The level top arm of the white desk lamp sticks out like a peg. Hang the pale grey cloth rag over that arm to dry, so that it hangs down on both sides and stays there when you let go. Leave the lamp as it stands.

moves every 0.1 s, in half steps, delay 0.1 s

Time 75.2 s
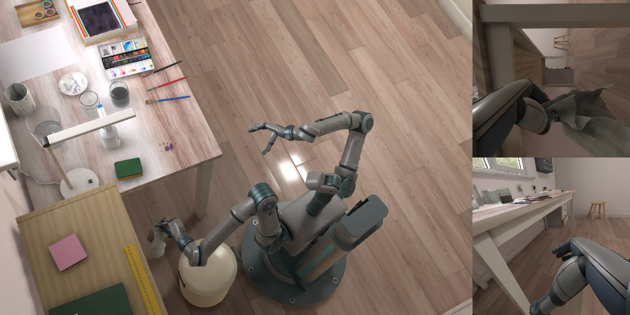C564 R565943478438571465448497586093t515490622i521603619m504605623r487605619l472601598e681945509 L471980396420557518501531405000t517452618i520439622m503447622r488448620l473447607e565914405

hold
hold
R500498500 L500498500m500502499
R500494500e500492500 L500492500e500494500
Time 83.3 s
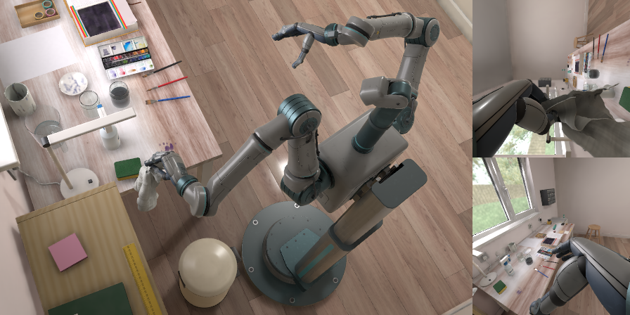C564 R565792478438571465448497586093t515490622i521603619m504605623r487605619l472601598e680795508 L471829396420557518501531405000t517453619i521439622m504447622r488448620l473447607e565765405

R500458500e500458500 L500460500e500458500
R500458500e500458500 L500460500e500458500
R500458500e500458500 L500458500e500458500
R502462499e500460500 L500460500e500460500
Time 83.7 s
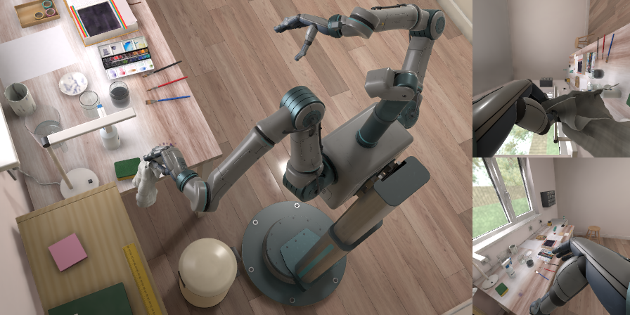C564 R565783478438571465448497586093t515490622i521603619m504605623r487605619l472601598e680786508 L471820396420557518501531405000t517453619i521439622m504447622r488448620l473447607e565756405

R500464500e500462500 L500462500e499460498
R500468500e501464502 L500468500e495460497
R500476500e502470501 L500476500e493466498
R500484500e502480501 L500486500e498480499
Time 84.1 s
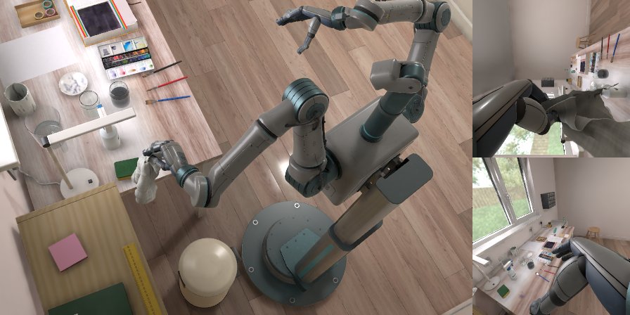C564 R565775478438571465448497586093t515490622i521603619m504605623r487605619l472601598e680778508 L471812396420557518501531405000t517453619i521439622m504447622r488448620l473447607e565747405

hold
hold
hold
hold
hold
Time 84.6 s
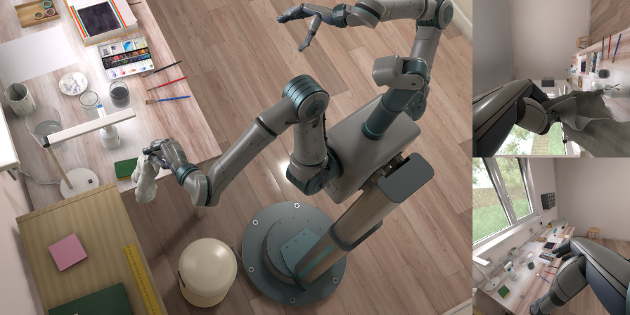C564 R565773478438571465448497586093t515490622i521603619m504605623r487605619l472601598e681775509 L471810396420558518501531405000t517453619i521439622m504447622r488448620l473447607e564744405

L500498500e504496493
Le510490478
Le515488466
L503500503500502500500e516490468
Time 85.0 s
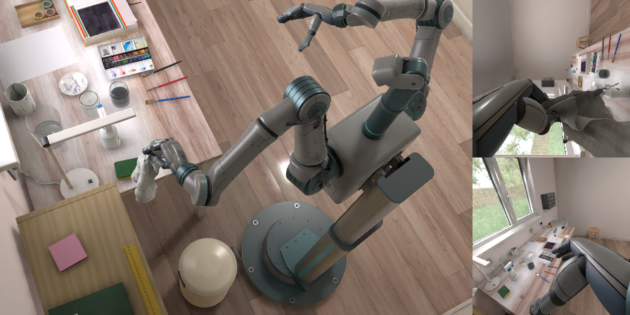C564 R565773478438571465448497586093t515490622i521603619m504605623r487605619l472601598e681775509 L471810396420557518501531405000t517453619i521439622m504447622r488448620l473447607e565743403

L507498517502506499500e508498498
L513496538506510498500e500506529
L521494565508516498500
L527492584511522497500
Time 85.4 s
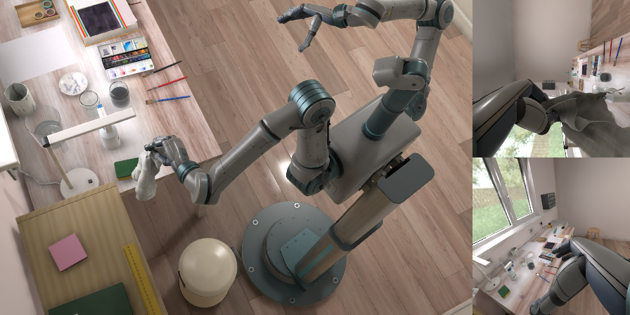C564 R565773477438571465448497586093t515490622i521603619m504605623r487605619l472601598e681775509 L473810400421557523497533406000t517453619i521439622m504447622r488448620l473447607e567743402

L531492591513526496500
L532492593513528496500t500492497i499512497m501503499
L528492594513528496500t500489495i499513496
L523490598513524496500t501487493i499515496m501504498
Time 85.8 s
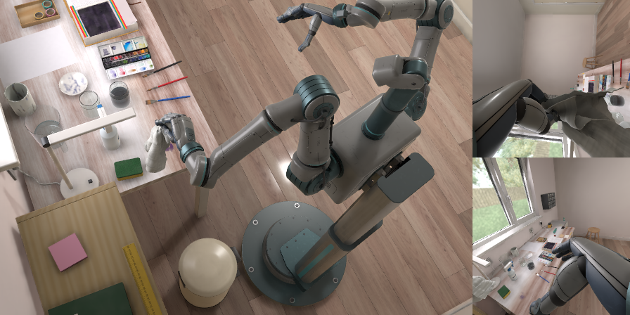C564 R565773478438571465448497586093t515490622i521603619m504605623r487605619l472601598e681775508 L479808420429557541481541411000t517453619i521439622m504447622r488448620l473447607e571743404

L512486603511514497500t501484491i499517495m500505497
L499482602508502498500t501487493i499515495
L487478602506492498500t501484492i499516495
L475478599504486499500t502482490i499518494m501506497e529524556
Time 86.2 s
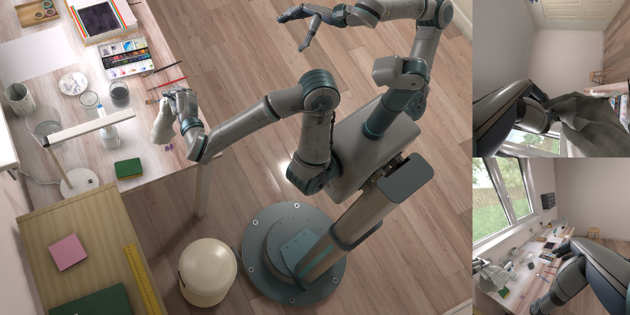C564 R565773478438571465448497586093t515490622i521603619m504605623r487605619l472601598e681775508 L482805442435555553473548417000t517452619i521439622m504447622r488448620l473447607e574745412

L456476590504482499500t502481489i499519494e513510521
L437472575504478501500t502481489e493506511
L419470556504478501500
L408472540504478499500
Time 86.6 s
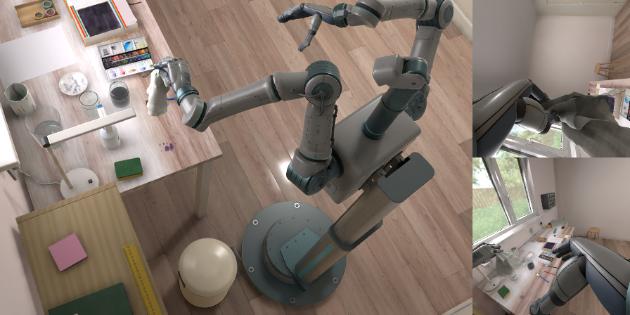C564 R565773478438571465448497586093t515490622i521603619m504605623r487605619l472601598e681775508 L473800462430554546484551415000t517452619i521439622m504447622r488448620l473447607e576748419

L401476523504478499500
L396476508504478499500
L395480485504480499500
L398482466502480501500
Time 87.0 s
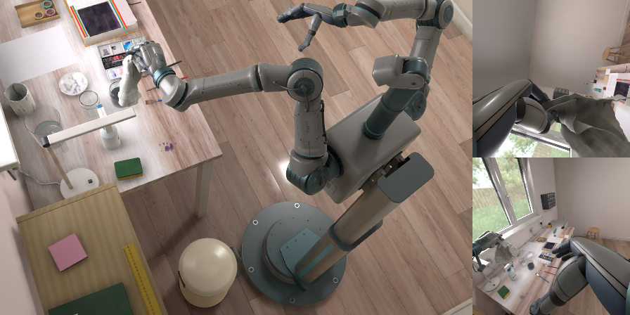C564 R565773478438571465448497586093t515490622i521603619m504605623r487605619l472601598e681775508 L453795469425555536498553415000t517452619i521439622m504447622r488448620l473447607e565753424

L402484450502478501500
L409488441504478501500
L415492433504480499500
L428496427502482499500
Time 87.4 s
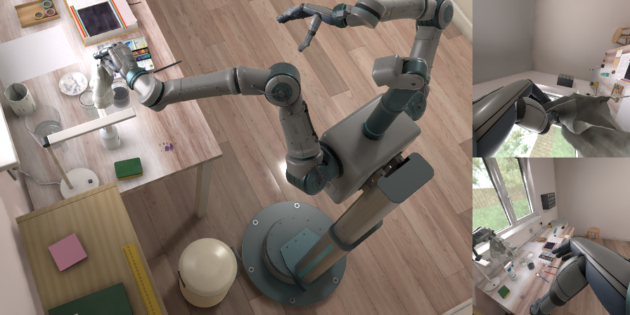C564 R565773478438571465448497586093t515490622i521603619m504605623r487605619l472601598e681775509 L432792460421555527510555417000t517452619i521439622m504447622r488448620l473447607e552756422

L459504418500486500500
L487512416e490496482
L509510418500496500500t501484492i500517495m500505498e500494487
L518508421t500492497i500512497m500503499e506488486
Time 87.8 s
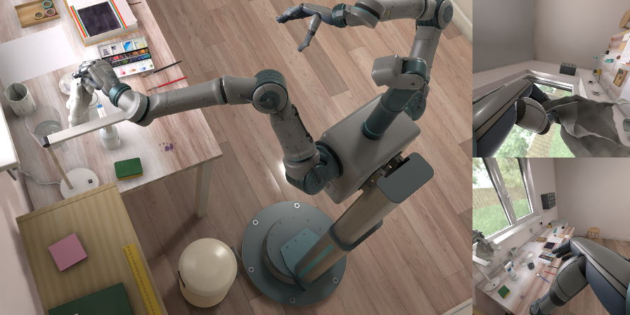C564 R565773478438571465448497586093t515490622i521603619m504605623r487605619l472601598e681775509 L422793444419555520518556419000t517452619i521439623m504447622r488448620l473447607e545757417

L524504428500498500500t499495498i500510497m500502499
L526504432499496498500t499492497i499512497m500503499
L527506436t499494498i499510498m500502499
L527512438
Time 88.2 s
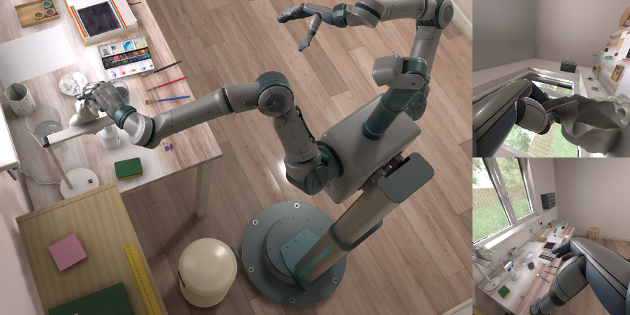C564 R565773478438571465448497586093t515490622i521603619m504605623r487605619l472601598e681775509 L427794428419555518520556420000t518453619i522439623m504447622r488448620l473447607e547754413

L528520439499498498500
L527530444
L522540449499498498500
L520548454499498498500
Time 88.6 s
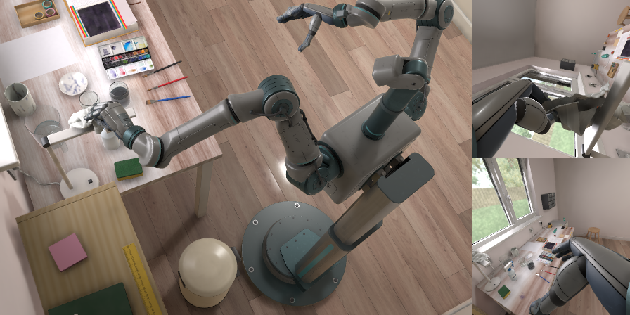C564 R565773478438571465448497586093t515490622i521603619m504605623r487605619l472601598e681775509 L433798414419556517522556420000t518453619i522439623m504447622r488448620l473447607e549751408

L514554469499498498500
L507556483
L503558495499498498500
L499556502
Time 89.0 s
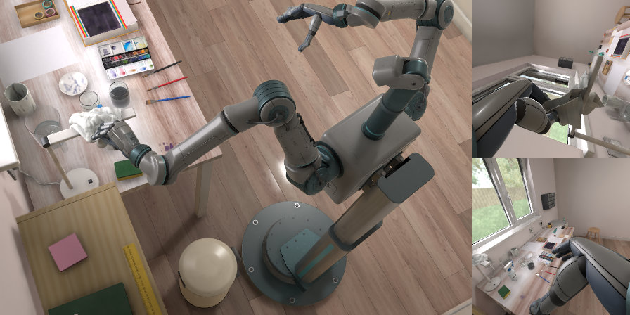C564 R565773478438571465448497586093t515490622i521603619m504605623r487605619l472601598e681775509 L436809407419557516523555420000t518453619i522439623m504447622r488448620l473447607e546752405

L497556505498498499500
L497554505
L498548507499498498500
L498544507
